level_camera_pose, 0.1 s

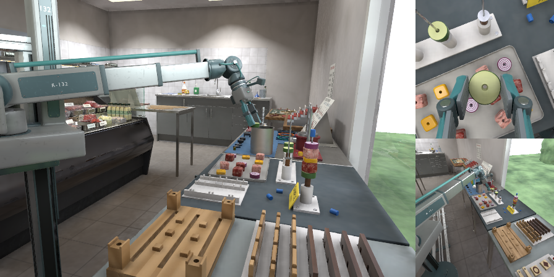R 179 143 1052, 40 87 -29, -59 0 -81, 37. Base. Camera 1167, 1 20 98, 100 -3 0
R545536513540587471441500419037 B500500500

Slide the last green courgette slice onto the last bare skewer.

R553524504545587479458500409034
